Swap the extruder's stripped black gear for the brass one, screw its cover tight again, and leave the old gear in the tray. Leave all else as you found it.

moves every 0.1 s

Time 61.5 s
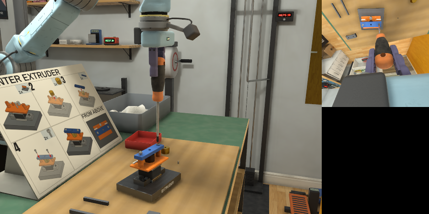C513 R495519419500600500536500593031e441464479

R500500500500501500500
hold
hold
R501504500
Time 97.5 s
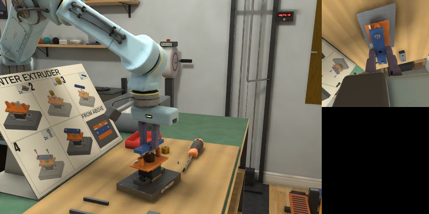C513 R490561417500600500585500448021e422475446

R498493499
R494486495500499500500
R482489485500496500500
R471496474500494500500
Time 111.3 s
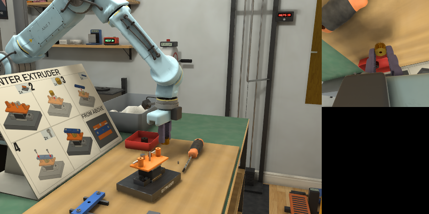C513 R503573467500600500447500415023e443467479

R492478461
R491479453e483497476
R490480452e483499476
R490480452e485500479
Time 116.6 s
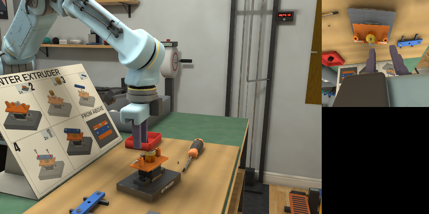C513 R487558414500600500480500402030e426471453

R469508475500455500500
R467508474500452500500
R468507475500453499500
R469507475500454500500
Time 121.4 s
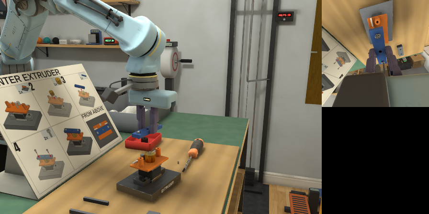C513 R490552417500600500585500448021e420470448

R504508502
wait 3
R500500500
hold
hold
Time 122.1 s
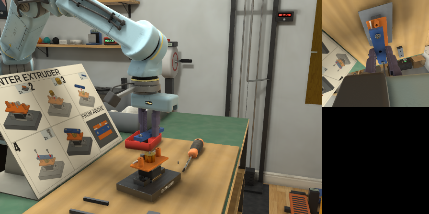C513 R490553417500600500585500447021e421471448

R500506500500501500500
R500513500
R500516500
R500515500
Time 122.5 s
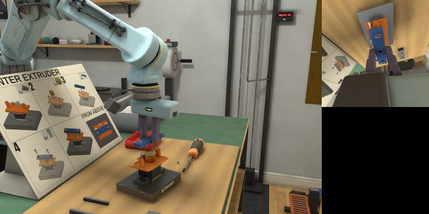C513 R490558417500600500585500447021e422473448

R500513501
R500509500
R500504500
hold
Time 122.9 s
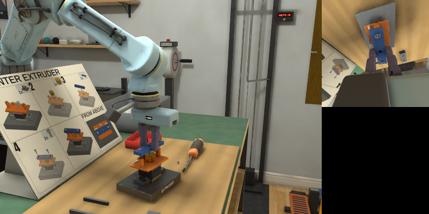C513 R490562417500600500585500447021e423475447

hold
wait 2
R500501500
R500503500
R500504500
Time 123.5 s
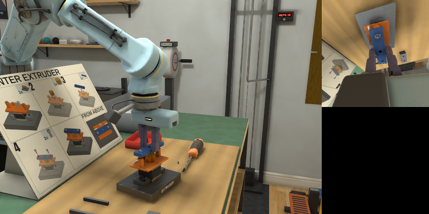C513 R490563417500600500585500447021e423475447

R500503500
R500503500
R500503500
R500503500
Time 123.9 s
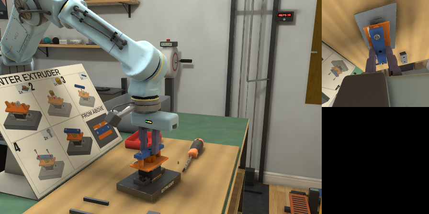C513 R490564417500600500585500447021e423476446

R500503500
hold
hold
R500500500500500500500
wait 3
R500500500500500500510
R500500500500500500509
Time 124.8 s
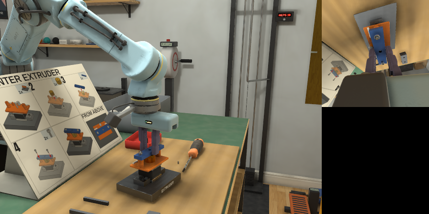C513 R490564417500600500585500447022e423476446

hold
hold
hold
hold
R499493501
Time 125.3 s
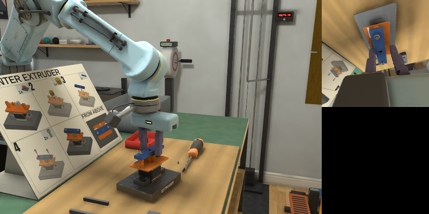C513 R490564417500600500585500447030e423476446

R499485504
R505481513500499500500
R513484524499497500505
R521497536499496499500
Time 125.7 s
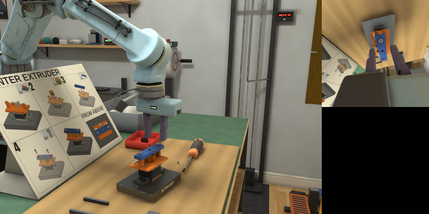C513 R494557425501600499586499449035e423471450

R526508544499495499507
R528513546499495499500
R528514546500495498503
R527513546500495498500
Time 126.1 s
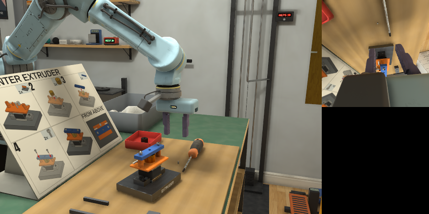C513 R506563445503600499590496456042e432472458

R527513546499495499503
R527514546499495499500
R527514545499495498503e522512518
R525513542499495498500
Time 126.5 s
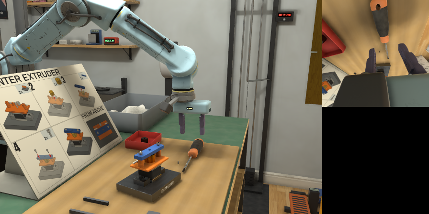C513 R518569466506600498593494463048e443476467

R522513538500496499500
R515514524500498499500
R507515510
R502509501
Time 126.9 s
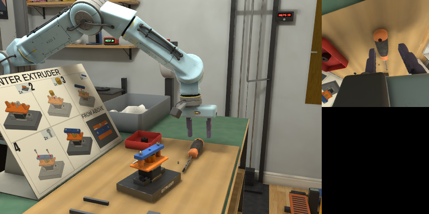C513 R523575475506600498594493466048e449481473

hold
hold
hold
hold
R499505501500498500500
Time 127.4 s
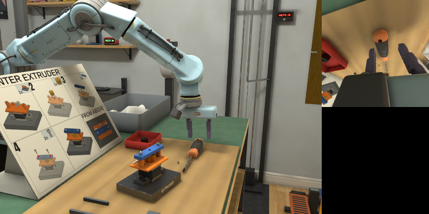C513 R523575475507600498594493466048e450482473

R498511501
R499517500500499500500
R501520500
R502518500
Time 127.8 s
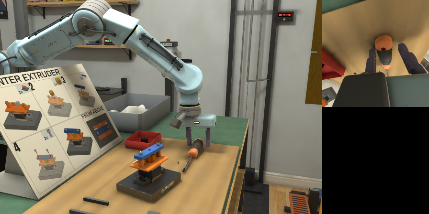C513 R523583475507600498594493468048e451486472

R503511499
R501506499
hold
hold
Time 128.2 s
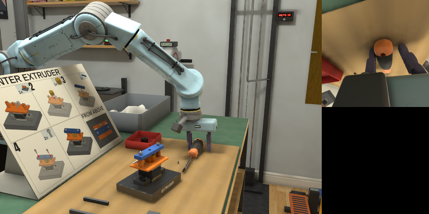C513 R524585475507600498595493468048e452488472

R500499500500500500460
R500500500500500500460
R500500500500500500460
R500500500500500500460
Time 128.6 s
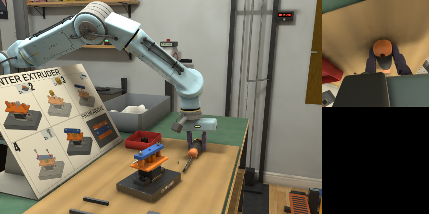C513 R524585475507600498595493468032e452488472

hold
hold
hold
hold
R500490499500501500500
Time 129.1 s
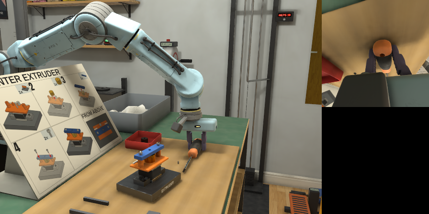C513 R524585475507600498594493468032e452488472

R502480498501503500500
R507468495504510498500
R512461492508518496500
R514458488510524494500
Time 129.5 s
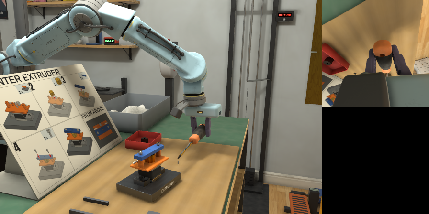C513 R528570472511599504586493449032e449483471

R515461486511527493500
R514464484511526491500
R512464481511526490500
R510464478510526488500
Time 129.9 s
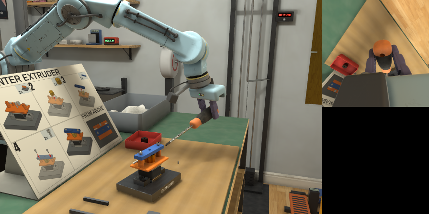C513 R534553464529595513557494418032e443478466

R508466478508525486500
R503468477507524485500
R500469476507524483500
R497471476506523481500
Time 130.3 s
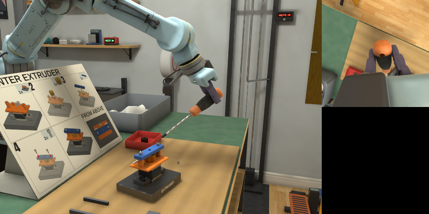C513 R535540454555583508521495402032e433468462

R494473477504522480500
R490477479503520479500
R488482480501518478500
R487488482499514478500
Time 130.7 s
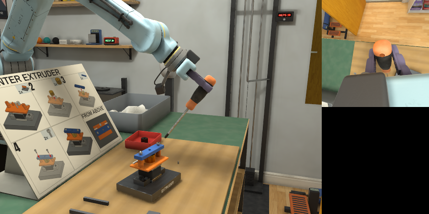C513 R530530445579561491491497400032e422458462

R486492487498511478500
R484495488498510478500
R483499490497507479500
R483504491496505479500e486520468
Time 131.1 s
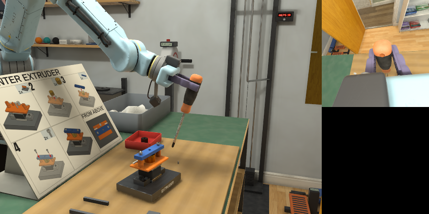C513 R523529440592533478477499403032e416456459

R482511491495504478500e482538452
R479520491494502476500e484553446
R482523494495501479500e490554455
R489521497497500486500
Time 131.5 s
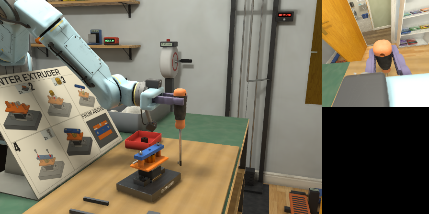C513 R515537437596502473473500404032e410475439

R495515499498500493500
R498507500499500497500
hold
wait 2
R500501500
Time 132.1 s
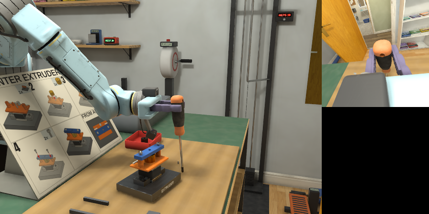C513 R514540437596497474474500404032e410482435

R500503500
R500504500
R500505500
R500506500
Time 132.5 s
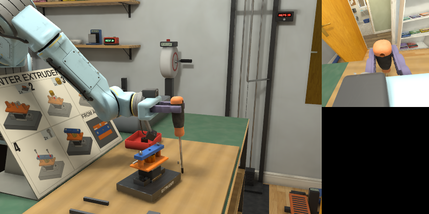C513 R514541437596497474474499404032e410483434

R501506499
R500507499502500504500
R498508499504500511500
R496509501506500518500
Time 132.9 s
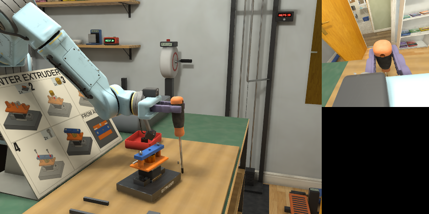C513 R513541437596502474474499404032e410480436

R496509502507500520500
R496509502508500520500
R495510502508500520500
R494510503508500520500
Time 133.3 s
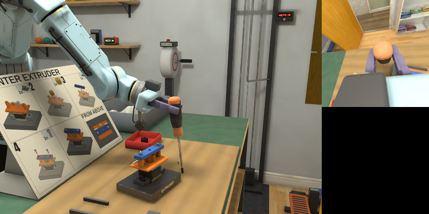C513 R512543438592531475474498403032e411465447

R494509501508500520500
R494510502508500520500
R494510503507500520500
R494510503507500520500
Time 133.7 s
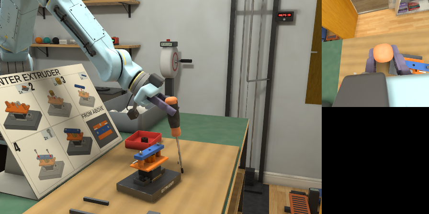C513 R509544438580556478474498403032e413456457

R494510503508501520500
R494510503508501520500
R494510503508500521500
R494510503508500521500
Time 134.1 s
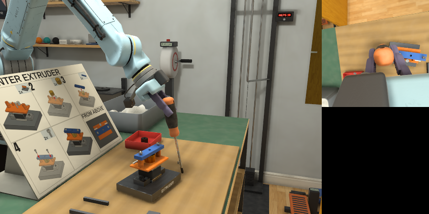C513 R507545438561577482474498403031e419451468

R494510504508500521500
R493510503507501521500
R494509504508500521500
R495509503507500518500
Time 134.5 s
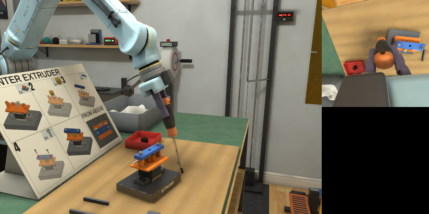C513 R505546439537592489474499404031e426452475

R497508502
hold
hold
hold
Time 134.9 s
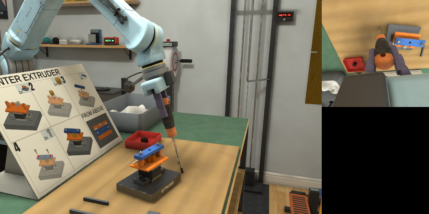C513 R504547439531595490474498404031e428453476

R500498502503500503500
R500487501503499504500
R502470495502499506500
R503458491502499509500
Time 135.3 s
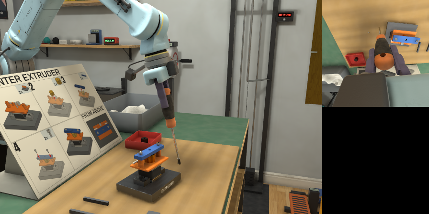C513 R504538438523597493475499403031e428453476

R505455491503498511500
R505455490503498512500
R497461487502498511500
R487469483502496510500
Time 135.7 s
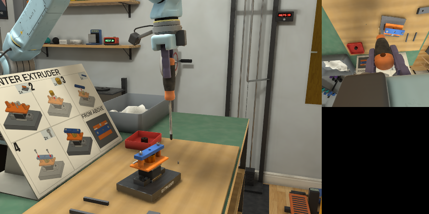C513 R504520433507600497478499402031e431456476

R481481483502496507500
R482494486
R488500492500499501500
R496501498
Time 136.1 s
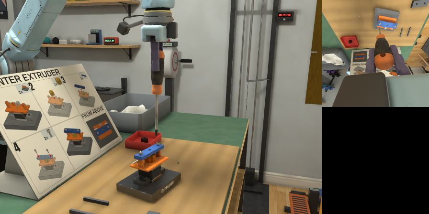C513 R498517428502600499481499402031e429456473

hold
hold
hold
R499500499500492500500
R498501498500483499500
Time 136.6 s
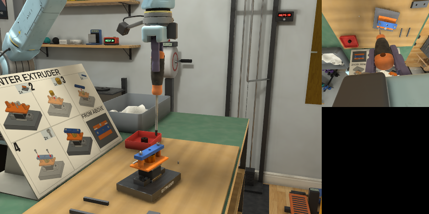C513 R498517428502600499486499401031e429456473

R497502496500473499500
R497502496500464499500
R496502496500458499500
R495502496500454499500
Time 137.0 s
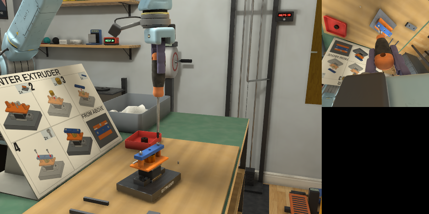C513 R497518426503600501537500407031e426456469

R495502495500452499500
R496502494500452499500
R496502495500456499500
R496501496500462499500
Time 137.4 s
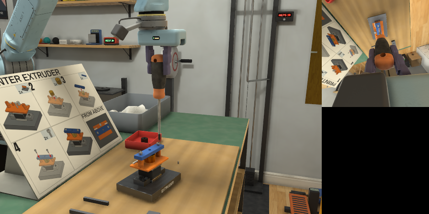C513 R495519424503600503589499454031e423457464

R497501497500471499500
R498501497500481500500
R499501499500491500500
R500500500500497500500
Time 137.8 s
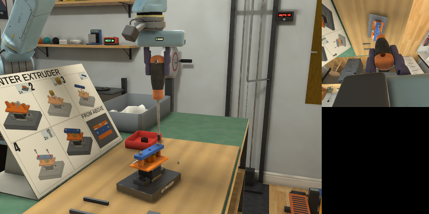C513 R494520423502600504599499484031e422458462

hold
hold
R500501501
R499503503
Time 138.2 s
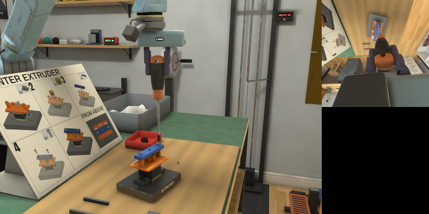C513 R494520423502600504599499484031e422458462

R499506503
R500507501500503500500
R502505502501520500500
R503503505501539500500
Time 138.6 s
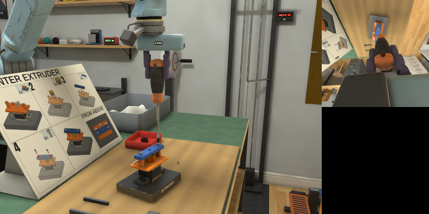C513 R494522424502600504596499471031e422458463

R504503507500548500500
R505503506500549501500
R506503504501548501500
R507503503501550500500
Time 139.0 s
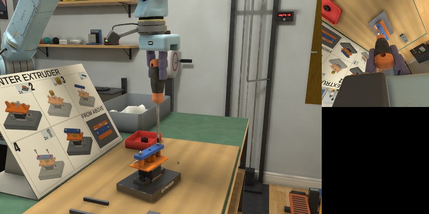C513 R495522426504600501553499415031e425456468

R507503503500552500500
R508503501500551501500
R508503499501552501500
R507503498501553500500
